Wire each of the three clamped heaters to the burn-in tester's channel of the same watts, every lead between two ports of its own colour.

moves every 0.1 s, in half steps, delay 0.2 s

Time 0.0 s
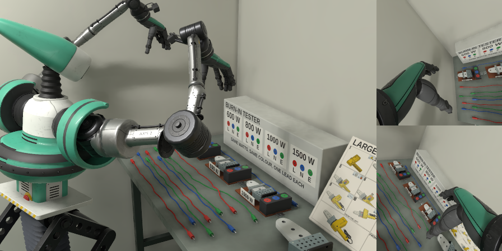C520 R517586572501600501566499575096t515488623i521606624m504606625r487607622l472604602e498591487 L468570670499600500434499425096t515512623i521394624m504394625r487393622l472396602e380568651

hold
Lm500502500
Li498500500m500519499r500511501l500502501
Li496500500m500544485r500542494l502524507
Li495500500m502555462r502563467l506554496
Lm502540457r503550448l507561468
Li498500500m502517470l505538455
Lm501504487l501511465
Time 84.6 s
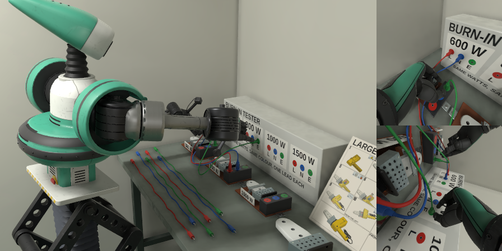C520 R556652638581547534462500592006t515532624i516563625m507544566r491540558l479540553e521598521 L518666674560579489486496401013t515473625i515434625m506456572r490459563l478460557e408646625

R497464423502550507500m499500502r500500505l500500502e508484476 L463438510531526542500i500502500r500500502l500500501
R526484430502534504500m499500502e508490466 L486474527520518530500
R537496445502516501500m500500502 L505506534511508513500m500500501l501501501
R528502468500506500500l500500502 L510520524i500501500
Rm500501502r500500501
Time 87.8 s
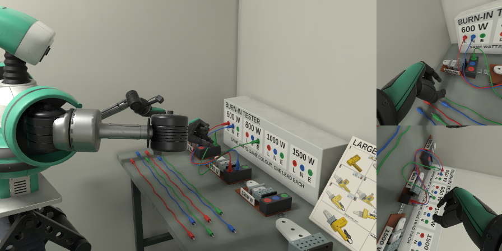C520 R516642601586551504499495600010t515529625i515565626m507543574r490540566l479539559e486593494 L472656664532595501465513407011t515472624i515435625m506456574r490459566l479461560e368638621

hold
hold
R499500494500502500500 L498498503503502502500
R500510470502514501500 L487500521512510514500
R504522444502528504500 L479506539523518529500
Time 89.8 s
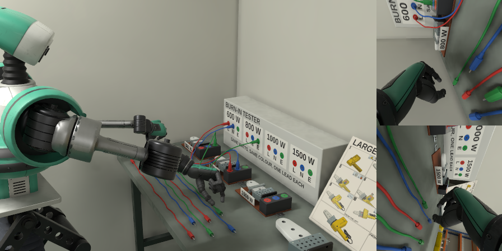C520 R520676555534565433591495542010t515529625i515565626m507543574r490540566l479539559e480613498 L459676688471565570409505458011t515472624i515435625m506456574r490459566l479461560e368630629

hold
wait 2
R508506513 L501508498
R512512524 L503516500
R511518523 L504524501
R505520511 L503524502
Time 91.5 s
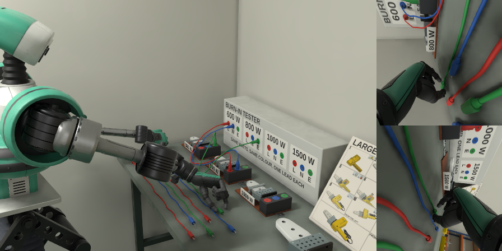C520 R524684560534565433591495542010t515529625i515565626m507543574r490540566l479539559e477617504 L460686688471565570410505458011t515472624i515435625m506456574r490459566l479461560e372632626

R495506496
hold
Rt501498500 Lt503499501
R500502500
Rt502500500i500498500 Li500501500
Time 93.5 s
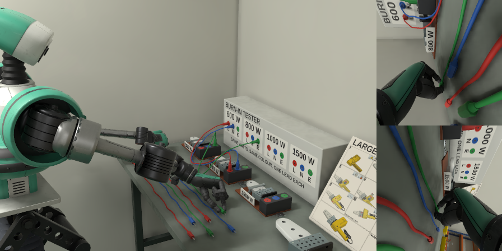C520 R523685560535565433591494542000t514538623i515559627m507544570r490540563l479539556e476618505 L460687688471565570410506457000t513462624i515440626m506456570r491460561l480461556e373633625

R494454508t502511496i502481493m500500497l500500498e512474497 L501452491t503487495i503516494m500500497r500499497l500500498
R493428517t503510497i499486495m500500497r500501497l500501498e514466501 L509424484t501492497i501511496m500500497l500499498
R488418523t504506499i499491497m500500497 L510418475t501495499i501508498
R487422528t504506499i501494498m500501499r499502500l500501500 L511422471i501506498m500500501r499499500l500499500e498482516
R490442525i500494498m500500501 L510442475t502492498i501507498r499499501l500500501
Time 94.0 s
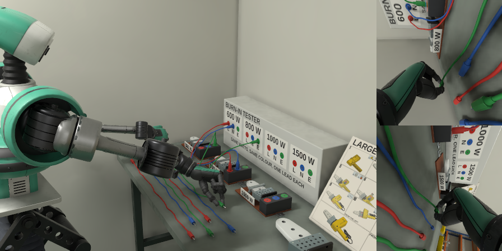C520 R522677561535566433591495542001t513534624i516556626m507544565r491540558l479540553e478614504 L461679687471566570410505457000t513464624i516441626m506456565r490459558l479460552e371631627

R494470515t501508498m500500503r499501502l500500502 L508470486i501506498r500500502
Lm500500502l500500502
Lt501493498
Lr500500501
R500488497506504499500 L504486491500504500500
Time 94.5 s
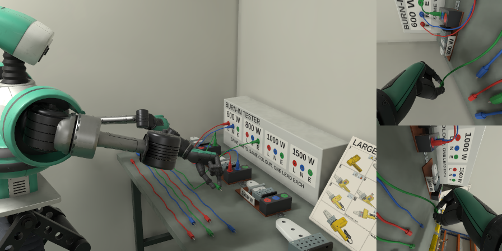C520 R520665566535566433591495542002t515534625i516557626m507544567r490542559l478540554e480609506 L463667682471566570410505457001t514464625i516441626m507456566r490459559l478460553e370629629

R499468494519508501500 L512462469500512500500
R500450490533514502500t500507498m500500501r500500501 L524442443500524500500
R500446483540516502500 L536438413502538501500
R500450480542518503500 L543444393500550503500
R499456477542518503500 L548452384500558503500
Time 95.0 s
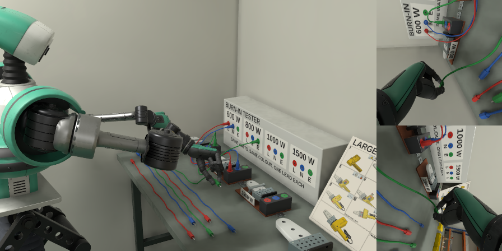C520 R520660565531573440593491536002t515534625i516557626m507544567r490542560l478540554e481608501 L466661676477566572406505465001t513464625i516441626m507456567r490459560l478459554e369628630

R498458479542518503500 L548458384500562503500e491486513
R498460479545518503500 L548460384500564503500e497482515
R498462476545518503500e503490438 L549462385500566503500t501493498i501508498e503480512
R497464473542518503500 L550466383500566503500t501492498e513480509
R498462472542518503500 L550466383499564502500m500500499r500500499l501500499
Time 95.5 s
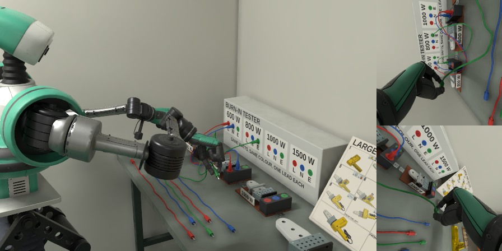C520 R519649561521592468597483516002t515534625i516557626m507544568r490542560l478540554e484606486 L478648648513565575401503515001t513464625i516441626m507456567r490459560l478459554e366626633

R497462470544518505500t499507498 L550468383498560503500
R495458466542518503500 L551468386499552502500
R494454464538516503500 L551472393499542502500
R494454464528512503500 L544476406499532502500
R495460469513506502500 L537480423499518502500
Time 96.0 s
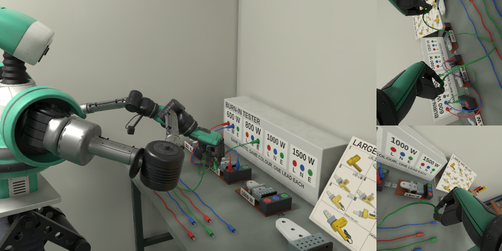C520 R519641556517599500598483496002t514534625i516557626m507544568r490542560l478540554e482604469 L491641620546565561420501560001t513464625i516441626m507456567r490459559l479459554e373621634

R495472479 L525486449500508500500i501507498
R499486492 L512494474t500493498
R498496499 Lm500500501r500500501l500500501
hold
L499500502498500499500t501493498
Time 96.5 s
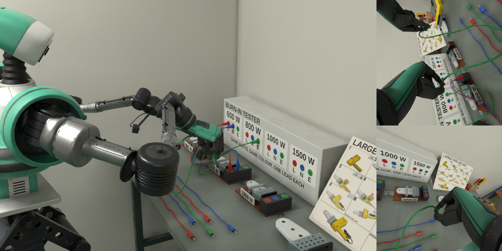C520 R517631549516598514598486486002t513534625i516557626m507544568r490542560l478540554e480601460 L500635600556565551433500574001t513464625i516441626m507456566r490459559l479459554e384619629

hold
hold
hold
B503498498
B509495495
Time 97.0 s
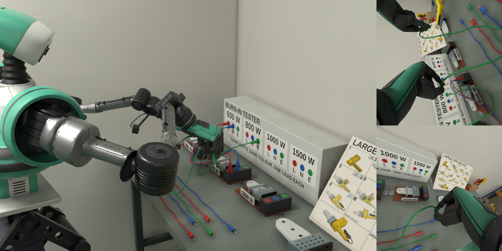C520 R517631549516598514598486486002t513534625i516557626m507544568r490542560l478540554e480601460 L500636600556566550433501574001t513464625i516441626m507456567r490459560l479459554e384619629

B515491492
B521487489
B526484486
B531481483
B535479481
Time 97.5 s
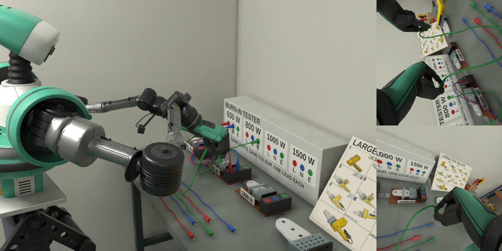C520 R523631546516598514598486485002t513534625i516557626m507544568r490542560l478540554e485601458 L507635598557565549434501575001t513464625i516441626m507456567r490459560l479459554e392619629

B538477480
B539475479
B540474478
B541475478
B540476478
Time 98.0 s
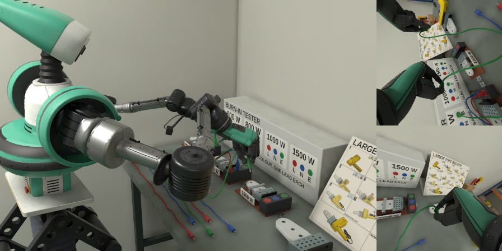C520 R546631538517598512597486478002t513534625i516557626m507544568r490542560l478540554e502601452 L533636590561566545440501580001t513464625i516441626m507456567r490459560l479459554e420619629

B538476479
B535478481
B532480483
B528483485
B523486488
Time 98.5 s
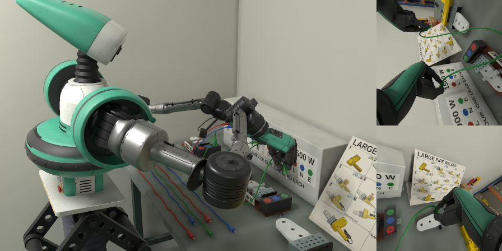C520 R568631527518598511595486471002t513534625i516557626m507544568r490542560l478540554e519601444 L559636580563566541445501584001t513464625i516441626m507456567r490459560l479459554e451619627

Rt502507498i501494498 B517490491
B511493494
hold
R496496499
hold
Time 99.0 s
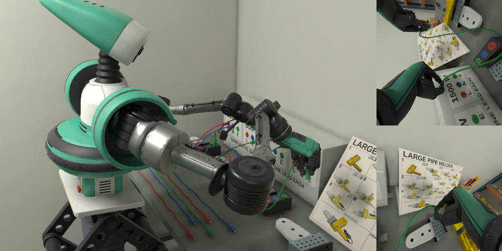C520 R583631519518598511593486467002t514534625i516558626m507544568r490542560l478540554e529601439 L577636572565566538449501586001t513464625i516441626m507456567r490459560l479459554e468619625

hold
hold
hold
hold
hold
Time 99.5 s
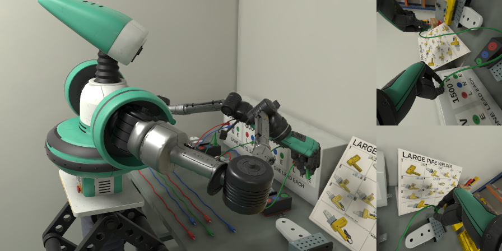C520 R583631519518598510593486467002t514534625i516558626m507544568r490542560l478540554e529601439 L576636572565566538449501586001t513464625i516441626m507456567r490459560l479459554e468619625

hold
hold
R516518499504502498500 L495516469500504500500
R532538496508502499500 L495536442500508500500
R534554495510504500500 L517558443502512501500
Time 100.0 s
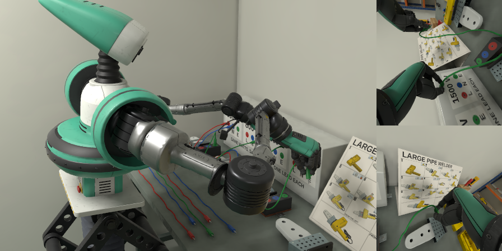C520 R583631518518598510593486467002t514534625i516558626m507544568r490542560l478540554e529601439 L576636572565566538449501586001t513464625i516441626m507456567r490459560l479459554e468619625

R526558494510504497500 L545566466502512501500
R516554499507502498500 L555558493500510500500
R508544499 L549542511
R500524500 L529520514t502493498
L511506505500500500500
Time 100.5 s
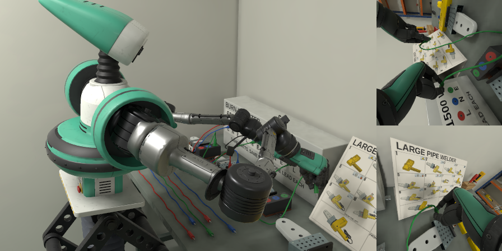C520 R590644518520597517592487464002t514534625i516558626m507544568r490542560l478540554e527605438 L583649562568566533457500590001t513464625i516441626m507456567r490459560l479459554e473622617

hold
hold
hold
hold
hold
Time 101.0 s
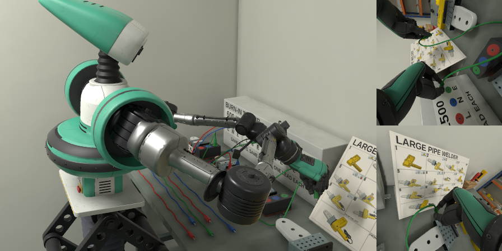C520 R590647518520596517592487464001t514534625i516558626m507544568r490542560l478540554e526606438 L587652563568566532457500590001t513464625i516441626m507456567r490459560l479459554e474622615

L499498502
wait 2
L500500500
hold
L502512501
L505532504
R500500500 L512544507499500502500
L519536509
L519520509
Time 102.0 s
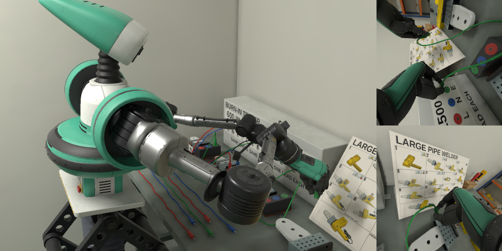C520 R590647518520596517592487464001t514534625i516558626m507544568r490542560l478540554e526606438 L587654564568566532457500590001t513464625i516441626m507456567r490459560l479459554e474623615

L509508504
hold
hold
hold
hold
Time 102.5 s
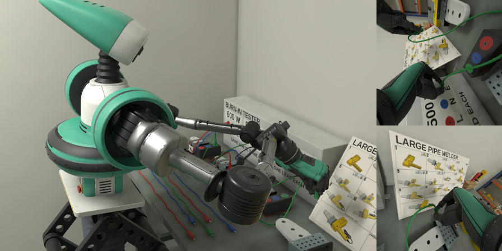C520 R590647518520596517592487464001t514534625i516558626m507544568r490542560l478540554e526606438 L591660565568566532457500590001t513464625i516441626m507456567r490459560l479459554e475623613

L506500502
L509500504
Rt500506498 L512498504
L512500507
L509498504
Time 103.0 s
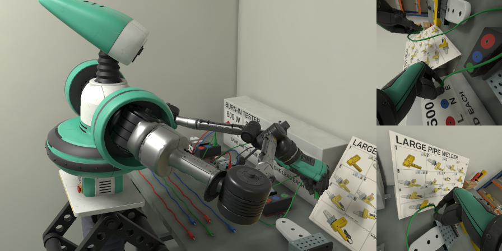C520 R590647518520596517592487464001t514534625i516558626m507544568r490542560l478540554e526606438 L592660566568566532457500590001t513464625i516441626m507456567r490459560l479459554e476622612

hold
hold
hold
L505500504502502501500t500491497i501509497
L508500506504504501500t501485495i503514495
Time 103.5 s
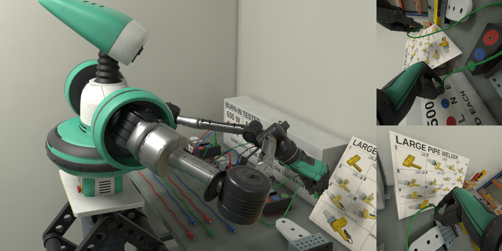C520 R590647518520596517592487464002t514534624i516558626m507544568r490542560l478540554e526606438 L593660566568566532457500590001t514464625i516441626m507456567r490459560l479459554e477622611

L510498507506504502500t502478492i504521492m500500499r499499498l500500499
L508500506505504504500t502476491i504522491m500500497l500499498
L506500505r500499497
Li502523490m500500497l500499498
Lr500499498
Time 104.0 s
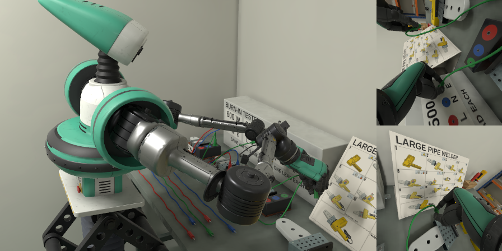C520 R590647518520596517592487464002t514534624i516558626m507544568r490542560l478540554e526606438 L594660567567567532460497592000t513463625i516442626m507456565r490458558l478459553e478620611

R502500501
hold
L505500504503502500500t503472488i502528486m500499500
L511500505508506503500t504468484i503533482
L517498507511510505500t505467484
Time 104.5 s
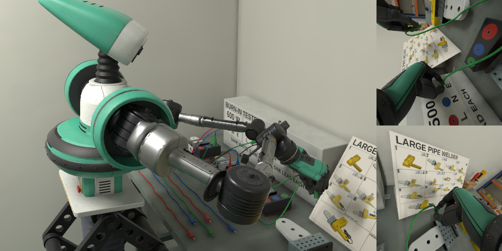C520 R590647518520596517592487464002t514534624i516558626m507544568r490542560l478540554e526606438 L594660567567567532460496592000t514462624i519442626m507456563r490457556l478458551e479619611

L521498513511512505500
L521500513509510504500m500500499
hold
L513500512503502500500t503467483l500500499
hold
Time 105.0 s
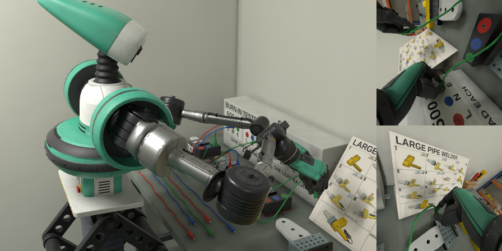C520 R589646518520596517592487464002t514534624i516558626m507544568r490542560l478540554e526606438 L596659568567567532468488594000t517462624i517442626m507455563r490457556l478458551e482615609

Lt500468484
R502502504 L509504509497496498500t499478491i504523490
R497498510503502500500 L504506505486484492500t500495498i501506498
R491496519 L499506504477476488500t500501500i501499500
R485496524506502499500 L498506503483482493500t499502500i500498500
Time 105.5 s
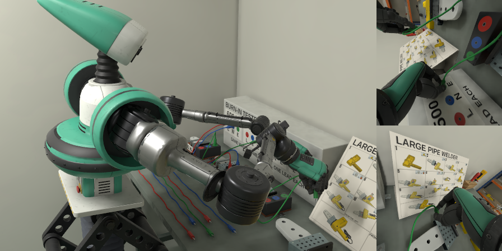C520 R589646518520596517592487463002t514534624i516558626m507544568r490542560l478540554e526606438 L596658568568567531467489594000t520461624i516442626m507455562r490457556l478458551e482615609

R483494527508502499500 L492500501t500502500i500498500
R480494527510504500500 L469480492t500502500i500499500
R478494531511506498500e507504515 L441458489500496500500t499507500i499495499m500500502r500501502l501501502
R474494536514506498500 L413444504498484499500t498507500m500503504r500500504l500501503
R472494539514506498500 L398446525498472499500t497505500i499497500m500501505r500501504l501502506
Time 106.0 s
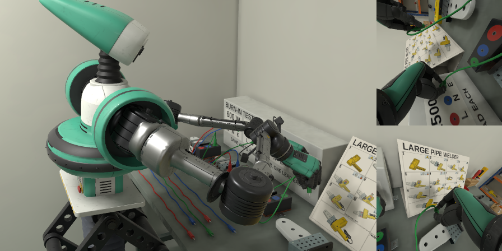C520 R586645525522595523591489460002t514534624i516558626m507544568r490542560l478540554e527608440 L592656567567567532457500590003t519465624i516438626m507455562r490457556l478458551e478620612

R472498539516506499500 L393458548499462502500m500502505r500503504l500501504
R475502538517506497500 L398466565499456502500i500501500m499500507r500503504l500500503
R476506537517508497500 L403474575499450502500r500501505l500500502e442514539
R476510537518508499500 L408478579499444502500m500499504e449510532
R476514537518506499500 L410482583499440502500r500500502l501500501
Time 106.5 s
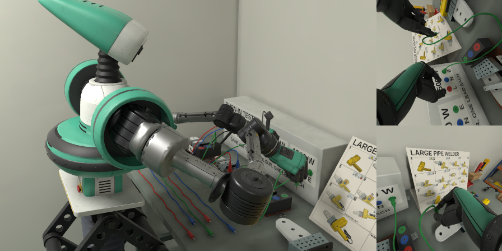C520 R579645535525590534588493454002t514534624i516558626m507544568r490542560l478540554e529611445 L567645578556567549434501575010t516471624i515434626m506457571r490460563l478460557e462625625

R478518536517506497500 L412484587499438502500m500499502r500500501l501500501
R480522535515506496500e500520520 L412488590499438502500
R483526530515506496500e499518519 L414490594498438503500
R488530526514506498500 L416492595498438503500l500501501
R492532521513506499500 L418492596499438502500
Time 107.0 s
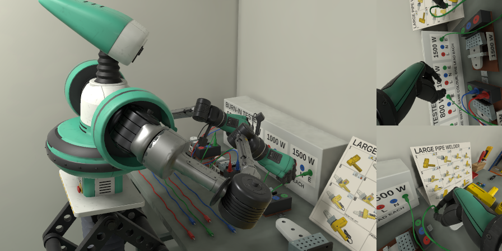C520 R573649544530584546585498448002t514534624i516558626m507544568r490542560l478540554e529617450 L543641601525569568405502532011t516471624i515435625m506456574r490460566l479460559e450628631

R494530518510504500500 L419494597499440502500
R495530514507502500500 L420496600499444502500e455484524
R497528510506502499500 L420500600499450502500
R499528509 L421504598499456502500
R500524507 L427508593499464502500
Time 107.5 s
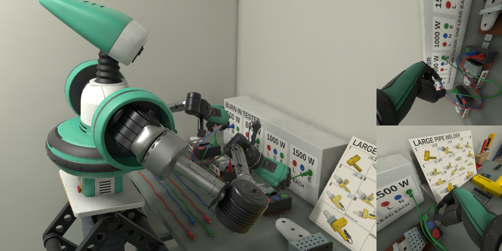C520 R572657549532579552583503445002t514534624i516558626m507544568r490542560l478540554e527622453 L522640626488571570402501483011t516471624i515435625m506456574r490460566l478461559e439626637

R501520506 L437512580499472502500
R500518503 L452518562502484501500
R502516501 L468520541502492501500
L483512520
hold
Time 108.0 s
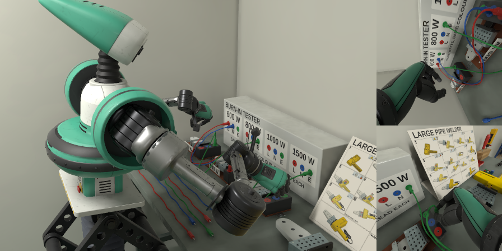C520 R572662551533579553583503444002t514534624i516558626m507544568r490542560l478540554e526624455 L506643646471571565409500459011t516471624i515435625m506456574r490460566l478461559e423620643

L500500500
hold
hold
hold
hold
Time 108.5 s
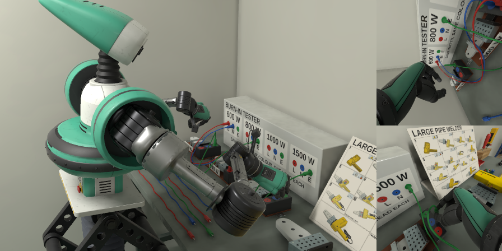C520 R572663551533578553583503444002t514534624i516558626m507544568r490542560l478540554e526625455 L504644648471571564409500459011t516471624i515435625m506456574r490460566l478461559e420619643

R498498499
hold
hold
R512496524503500502500
R524494545506500505500t501508498e513500537
R526500549506500505500
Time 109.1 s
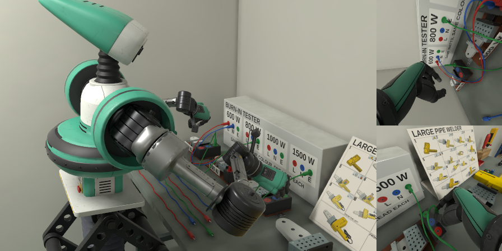C520 R572663551533578553583503444002t514534624i516558626m507544568r490542560l478540554e526625455 L504644648471571564409500459011t516471624i515435625m506456574r490460566l478461559e420619643

R520508537505500504500
R510508520
hold
R500500500t501506499i501492498
hold
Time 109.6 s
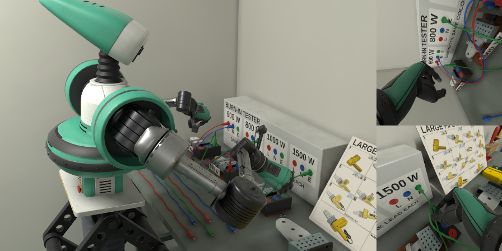C520 R577664561530577556583508444001t514535624i516558626m507544568r490542560l478540554e528625463 L504645648471571564409500459011t516471624i515435625m506456574r490460566l478461559e420619643

R500502500
R501506498
R502512497
R501516498
R499516502
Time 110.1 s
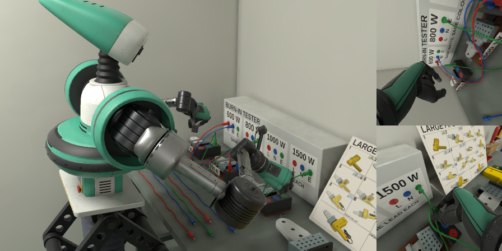C520 R577664561530577556583508445002t514534625i516557626m507544568r490542560l478540554e528626463 L504644648471571564409500459011t516471624i515435625m506456574r490460566l478461559e420619643

R499510502
hold
hold
R498506499500498497500t502511497i502488496
R500508497498496496500t502516495i503483494m500500499r500500499
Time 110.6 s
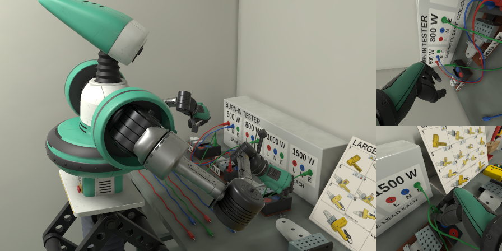C520 R577667561530577556583508444002t514534625i516557626m507544568r490542560l478540554e527627463 L504644648471571564409500459011t516471624i515435625m506456574r490460566l478461559e420619643

R498512499498494496500t503521492i504478491m500500497r500501497l500501498
R498512499t502523491i504477490
R498508499498498499500t502524491i504476489m500500497r500501497l500501498
Rm500501498
R500506500m500501498l500500499
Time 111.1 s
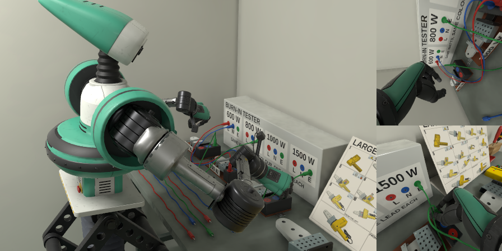C520 R577668560530577557585506447000t515535625i517556626m507544565r490542558l478541553e527627462 L504644648471571564409500459011t516471624i515435625m506456574r490460566l478461559e420619643

hold
R500506500498498499500t503527489i504473487
R501512498498494496500t504533485i505467482
R501518498495488494500t504534484i506466481
R501524498493486492500r500501499
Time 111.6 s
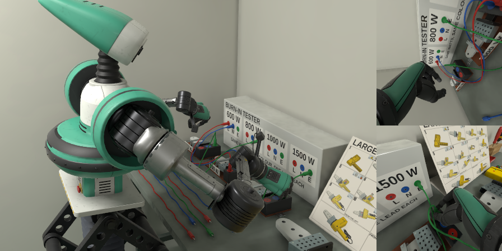C520 R577668560531577556585504448001t515535625i517556626m507545563r490543557l478541551e527627462 L504644648471571564409500459011t516471624i515435625m506456574r490460566l478461559e420619643

R500526497493488492500
R498522499
hold
R500518500
hold
